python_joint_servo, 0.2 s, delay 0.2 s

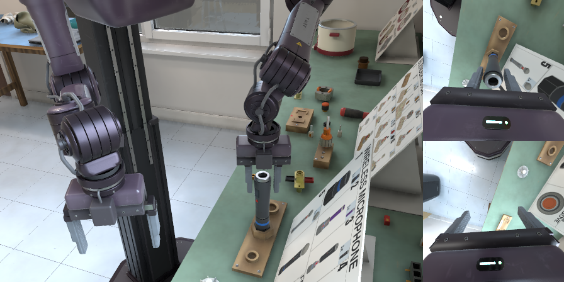R joints -5 -7 23 113 -16 -105 32, 392 -319 1010, 0 0 -100, 64 77 0, 110. L joints 55 17 -88 81 -75 -32 102, 404 29 930, 0 0 -100, 73 68 0, 47. Torso joints 945. Base. Camera 867 -514 1491, -64 56 -52, 68 73 -6
right.servo_j([-0.093, -0.125, 0.395, 1.964, -0.281, -1.839, 0.565])
right.gripper.move(0.110)
left.servo_j([0.957, 0.305, -1.532, 1.418, -1.305, -0.553, 1.779])
left.gripper.move(0.047)
torso.move(0.945)
base.move(0.000, 0.000, 0.000)

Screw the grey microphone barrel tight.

right.servo_j([-0.094, -0.125, 0.395, 1.965, -0.281, -1.840, 0.565])
left.servo_j([0.956, 0.303, -1.528, 1.417, -1.311, -0.551, 1.789])
left.gripper.move(0.030)
